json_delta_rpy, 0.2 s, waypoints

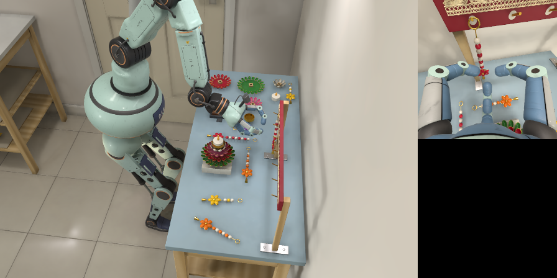R 503 -196 181, 89 -9 -44, -32 -82 -48, 30, tips 0 -23 133, 20 12 133, -20 12 133. Base. Camera 507 -1154 1145, -14 67 -73, 98 19 -1

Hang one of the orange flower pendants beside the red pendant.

{"arm": {"position": {"x": -19.7, "y": -29.4, "z": 0.0}, "rotation": {"roll": -28.9, "pitch": 23.2, "yaw": 3.6}, "grip": 0.23, "thumb": {"thumb_x": 0.0, "thumb_y": -1.3, "thumb_z": 0.1}, "index": {"index_x": 1.1, "index_y": 0.8, "index_z": 0.0}, "middle": {"middle_x": -1.2, "middle_y": 0.8, "middle_z": 0.0}}, "base": {"forward": 0.1, "left": 0.6, "turn_left": 0.0}}
